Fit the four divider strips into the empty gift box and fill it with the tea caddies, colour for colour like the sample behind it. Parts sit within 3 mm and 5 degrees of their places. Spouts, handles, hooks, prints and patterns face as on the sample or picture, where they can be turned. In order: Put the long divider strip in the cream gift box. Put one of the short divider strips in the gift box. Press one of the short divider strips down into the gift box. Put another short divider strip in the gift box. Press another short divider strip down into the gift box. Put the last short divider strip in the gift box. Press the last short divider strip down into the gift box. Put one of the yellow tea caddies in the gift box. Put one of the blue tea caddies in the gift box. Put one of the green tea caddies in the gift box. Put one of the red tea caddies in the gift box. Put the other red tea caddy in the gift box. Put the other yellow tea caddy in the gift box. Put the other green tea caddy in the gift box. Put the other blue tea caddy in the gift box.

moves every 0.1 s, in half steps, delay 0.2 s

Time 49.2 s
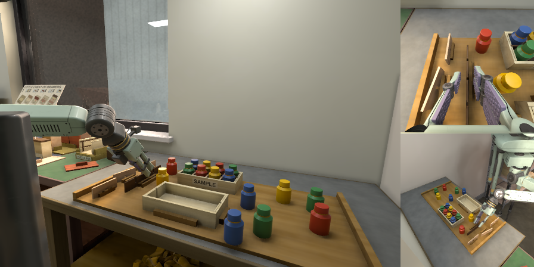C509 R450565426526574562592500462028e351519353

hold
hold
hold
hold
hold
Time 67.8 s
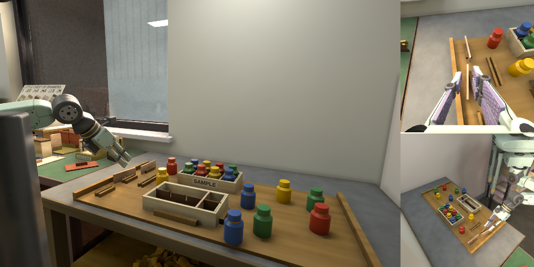C509 R430557429536575556584500445022e339528338

R502528501501500498500
R503534499
R500532500
R500530500
R500526500
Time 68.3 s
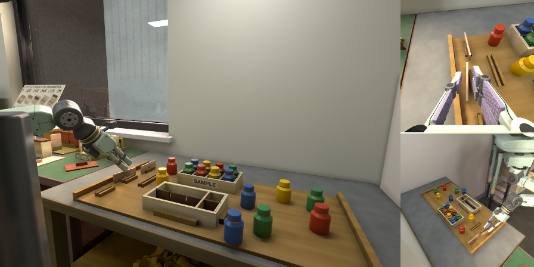C509 R431562429537574556584500445022e339531338

R501516498
hold
hold
R500502500500500500478
hold
hold
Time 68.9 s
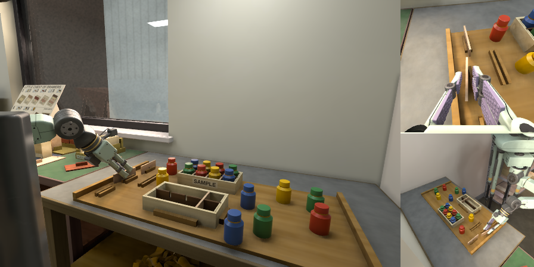C509 R431567429537574556584500445022e339534337

R497502501
hold
hold
hold
hold
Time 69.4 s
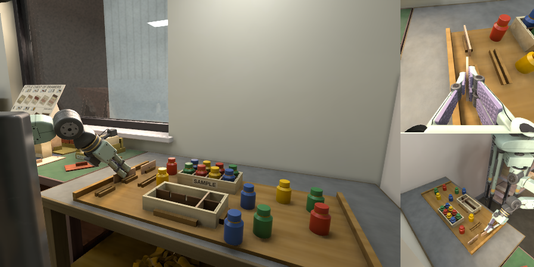C509 R431568429537574556584500445005e339534337

hold
hold
R500482500
R502464501
R506446496
